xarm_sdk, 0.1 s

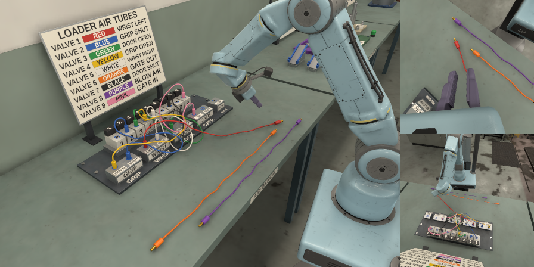R 438 -137 972, -47 -41 -78, -66 75 0, 18. Base. Camera 160 735 1472, 42 -71 -57, -87 -49 -3
arm.set_servo_cartesian([437.7, -136.6, 971.9, 180.0, -38.7, -138.7])
arm.set_gripper_position(218)
base.move(0.0, 0.0, 0.0)

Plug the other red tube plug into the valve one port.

arm.set_servo_cartesian([418.5, -158.8, 950.1, 179.7, -44.6, -131.5])
base.move(0.0, -0.1, 0.0)
